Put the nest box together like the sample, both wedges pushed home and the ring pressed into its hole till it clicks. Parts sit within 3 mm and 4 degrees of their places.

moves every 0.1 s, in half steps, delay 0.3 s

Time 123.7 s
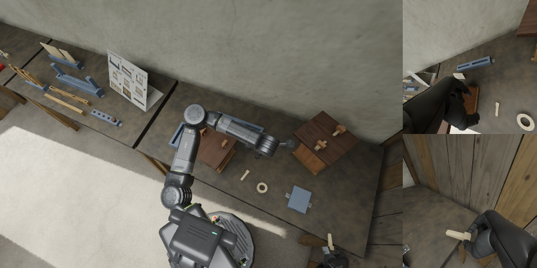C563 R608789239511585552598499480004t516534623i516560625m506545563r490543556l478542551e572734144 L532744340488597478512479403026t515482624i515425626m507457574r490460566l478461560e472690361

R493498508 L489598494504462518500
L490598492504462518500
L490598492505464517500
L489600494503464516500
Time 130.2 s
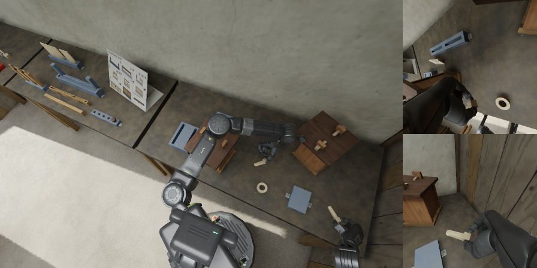C563 R612761266486586550596498529004t516533624i516560625m506545563r490543556l478542551e582728157 L548768339470570435527441424005t515468624i516442626m507455563r490457556l478458551e491704355

R517462530501478498500 L504452499478534484500
R515462529501476498500 L504454501481534482500
R518466528501476498500e515486540 L502456501481534482500t506468486
R518468528498476499500e515486542 L500460500483534483500
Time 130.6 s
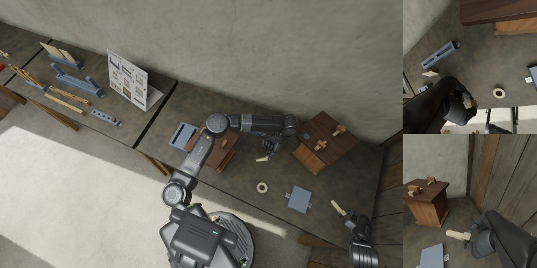C563 R616753272479586547590499544004t516533624i516560625m506545563r490543556l478542551e585725162 L550758339463563432504428431005t515468624i516442626m507455563r490457556l478458551e489701356

R517468530498476499500e515486546 L498462499483534483500
R517470530500476500500 L498464499483534483500
R517470530501478498500 L497466501483534483500
R518470528499478497500 L496466499485536484500
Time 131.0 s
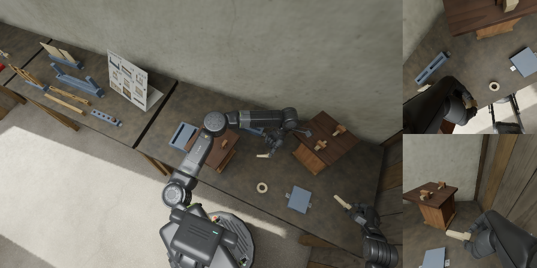C563 R620747277472586543582498557004t516533624i516560625m506545563r490543556l478542551e587723170 L551749339455560434481421442005t515469624i516442626m507455563r490457556l478458551e488699356

R515468529499478497500 L494470498487536484500
R514472526500478500500 L494472498487536484500
R511474523500482500500 L494474500485536482500
R506484513500488500500 L492476499485536482500
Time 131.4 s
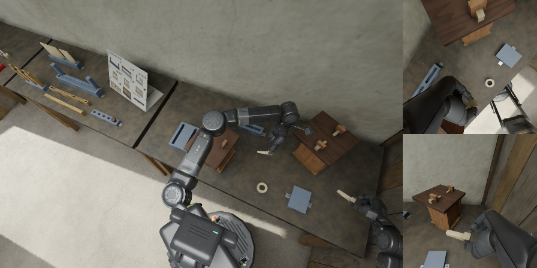C563 R623741283466587537572498570004t516533624i516560625m506545563r490543556l478542551e590721179 L551743340446558439459419458005t516469624i516442626m507455563r490457556l478458551e487699357

L492478497487536484500
R498498499 L492480497488536485500
L492482497489538483500e501496498
L492484497489538483500
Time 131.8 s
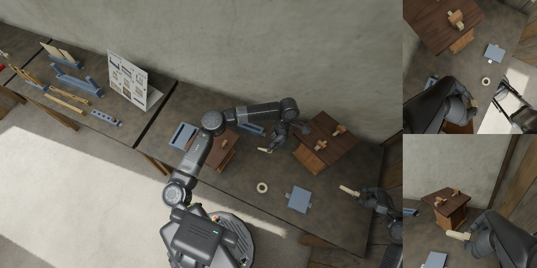C563 R626737288462587532562498578004t516533624i516560625m506545563r490543556l478542551e591719188 L550738340439559448442421478005t516469624i516442626m507455563r490457556l478458551e486699357

L492486497489536483500
L492488497488536485500
L492492499488538485500
L492492497488538485500
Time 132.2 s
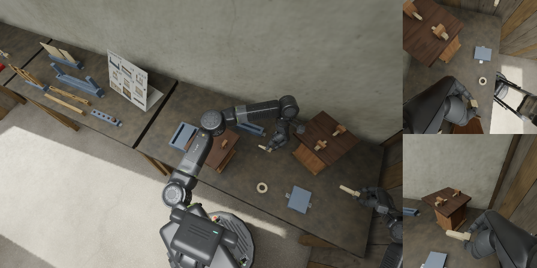C563 R626737288462587532562498578004t516533624i516560625m506545563r490543556l478542551e591719188 L548735340434563459431427501005t516469624i516442626m507455563r490457556l478458551e486699357

L492494497489536483500
L492494497489536483500
L494496498489538483500
L494496498489538483500
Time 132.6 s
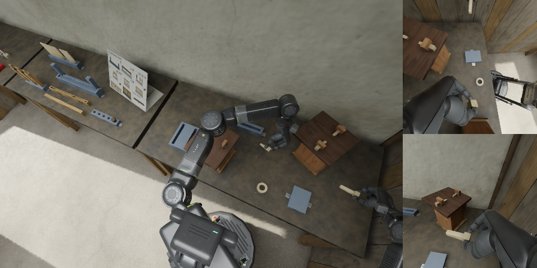C563 R626737288462587532562498578004t516533624i516560625m506545563r490543556l478542551e591719188 L547734341431567472427436524005t516469624i516442626m507455563r490457556l478458551e487700357

L494496498489536483500
L494496498489536483500e503502499
L496496499489536483500
L497496497490536481500
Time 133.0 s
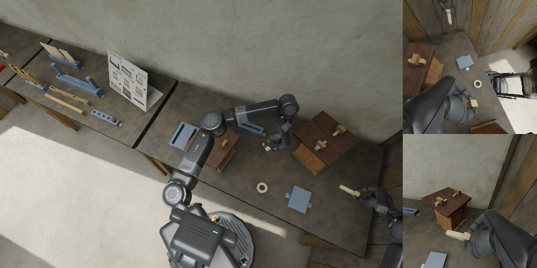C563 R626737288462587532562498578004t516533624i516560625m506545563r490543556l478542551e591719188 L547733341434573484430447547005t516469624i516442626m507455563r490457556l478458551e487702357

L497498497488536481500
L499498497488536481500
L499498497490536481500
L499498497490534479500
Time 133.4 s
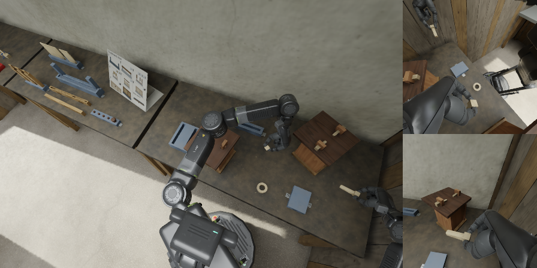C563 R626737288462587532562498578004t516533624i516560625m506545563r490543556l478542551e591719188 L547733341440580494438459567005t516469624i516442626m507455563r490457556l478458551e487703357

L499496497490534479500
L501496498489534479500e503496499
L501498496489536479500e505488498
L503498497489534479500
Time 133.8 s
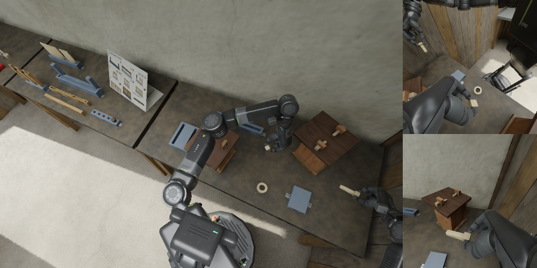C563 R626737288462587532562498578004t516533624i516560625m506545563r490543556l478542551e591719188 L547733341450587501452472583005t516469624i516442626m507455563r490457556l478458551e488705357

L504498495489534479500
L504496495489534477500
L504498495489534477500
L504498495489534477500
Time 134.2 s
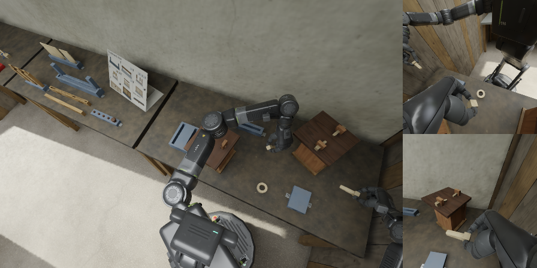C563 R626737288462587532562498578004t516533624i516560625m506545563r490543556l478542551e591719188 L548734341462593504467483593005t516469624i516442626m507455563r490457556l478458551e488704357

L505496493489534477500e505500498
L505496493489532477500e501504498
L505494493490532475500e503506499
L505498493490532475500e507512498
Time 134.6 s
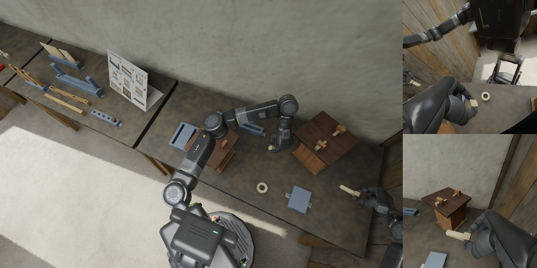C563 R626737288462587532562498578004t516533624i516560625m506545563r490543556l478542551e591719188 L551734340480598504491494599005t516469624i516442626m507455563r490457556l478458551e488706357

L505494491490532475500e503496499
L507494492490532475500e501492498
L507494492490532475500e505494498
L508496490488532474500e503506497
